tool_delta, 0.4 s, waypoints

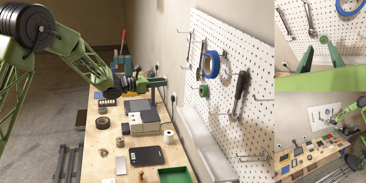R 114 482 1038, 96 4 26, 26 -12 -96, 44. Base. Camera 1137, -1 46 89, 100 2 0

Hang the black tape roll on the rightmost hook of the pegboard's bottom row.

R418427459515448499500 B500500500
